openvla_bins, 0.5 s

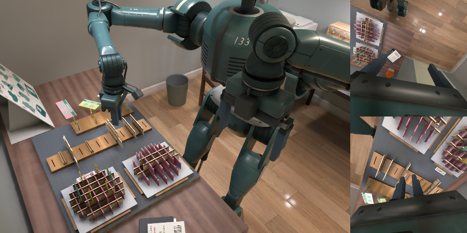R -194 10 949, -6 76 65, -19 63 -75, 18. L 144 41 560, 0 77 64, 69 47 -56, 110. Base. Camera 771, 0 -77 -64

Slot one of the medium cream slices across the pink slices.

97 100 161 128 182 174 42 128 128 128 128 128 128 255 128 128 128
